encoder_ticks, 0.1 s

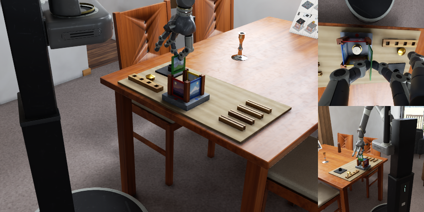R joints -1 40 13 122 -9 24 -105, 477 133 207, -5 12 -99, -38 91 13, 0, tips 0 -12 175, 30 98 175, 0 8 178, -30 102 174. Torso joints 938. Base. Camera -96 -1181 765, 30 82 -49, 94 -35 -1
2031,2501,2196,3432,1948,2320,858,0,0,-12,175,30,98,175,0,8,178,-30,102,174,938,0,0,2048

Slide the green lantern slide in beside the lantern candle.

2031,2504,2196,3431,1948,2316,859,0,0,-1,170,30,98,175,0,-8,169,-30,108,170,937,0,0,2048
